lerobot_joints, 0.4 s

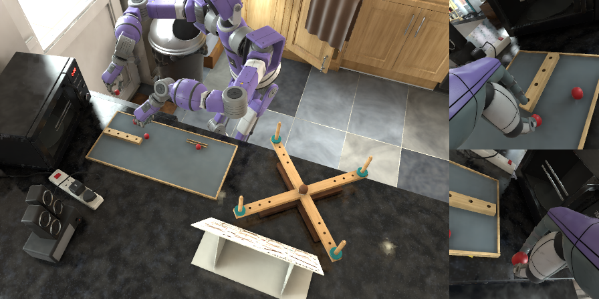R joints 107 50 -82 104 58 -71 53, 576 -182 107, 1 -1 -100, 100 7 1, 7, tips 15 32 124, 16 63 125, 6 45 63, -11 43 56. L joints 118 35 -99 101 63 -62 69, 568 49 98, -2 -10 -99, -99 15 0, 13, tips 15 -27 123, 16 -65 125, 6 -44 73, -10 -40 65. Torso joints 462. Base. Camera 937 1031 1345, -36 -44 -82, -78 63 1
{"right_j1.pos": 107.1, "right_j2.pos": 50.5, "right_j3.pos": -81.7, "right_j4.pos": 103.9, "right_j5.pos": 58.4, "right_j6.pos": -71.1, "right_j7.pos": 52.8, "right_grip.pos": 7, "right_thumb_x.pos": 15.1, "right_thumb_y.pos": 31.9, "right_thumb_z.pos": 124.3, "right_index_x.pos": 15.7, "right_index_y.pos": 63.0, "right_index_z.pos": 125.4, "right_middle_x.pos": 6.3, "right_middle_y.pos": 44.7, "right_middle_z.pos": 62.8, "right_ring_x.pos": -10.7, "right_ring_y.pos": 42.9, "right_ring_z.pos": 55.8, "left_j1.pos": 118.5, "left_j2.pos": 35.1, "left_j3.pos": -98.5, "left_j4.pos": 101.2, "left_j5.pos": 62.6, "left_j6.pos": -61.6, "left_j7.pos": 68.9, "left_grip.pos": 13, "left_thumb_x.pos": 15.4, "left_thumb_y.pos": -26.5, "left_thumb_z.pos": 123.5, "left_index_x.pos": 15.7, "left_index_y.pos": -65.4, "left_index_z.pos": 124.5, "left_middle_x.pos": 6.1, "left_middle_y.pos": -43.5, "left_middle_z.pos": 73.4, "left_ring_x.pos": -9.8, "left_ring_y.pos": -39.9, "left_ring_z.pos": 65.3, "t1.pos": 461.6, "forward.pos": 0.0, "left.pos": 0.0, "turn_left.pos": 0.0}

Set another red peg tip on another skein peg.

{"right_j1.pos": 108.2, "right_j2.pos": 60.8, "right_j3.pos": -78.7, "right_j4.pos": 110.3, "right_j5.pos": 66.4, "right_j6.pos": -69.5, "right_j7.pos": 42.4, "right_grip.pos": 0, "right_thumb_x.pos": 16.3, "right_thumb_y.pos": 45.3, "right_thumb_z.pos": 120.5, "right_index_x.pos": 17.5, "right_index_y.pos": 49.6, "right_index_z.pos": 121.4, "right_middle_x.pos": 6.3, "right_middle_y.pos": 44.8, "right_middle_z.pos": 62.7, "right_ring_x.pos": -10.8, "right_ring_y.pos": 43.0, "right_ring_z.pos": 55.7, "left_j1.pos": 115.1, "left_j2.pos": 18.6, "left_j3.pos": -99.5, "left_j4.pos": 90.8, "left_j5.pos": 57.2, "left_j6.pos": -66.6, "left_j7.pos": 73.9, "left_grip.pos": 17, "left_thumb_x.pos": 14.7, "left_thumb_y.pos": -24.5, "left_thumb_z.pos": 124.2, "left_index_x.pos": 14.9, "left_index_y.pos": -69.3, "left_index_z.pos": 124.9, "left_middle_x.pos": 6.1, "left_middle_y.pos": -43.2, "left_middle_z.pos": 74.7, "left_ring_x.pos": -9.8, "left_ring_y.pos": -40.3, "left_ring_z.pos": 65.7, "t1.pos": 461.8, "forward.pos": 0.0, "left.pos": 0.1, "turn_left.pos": 0.0}
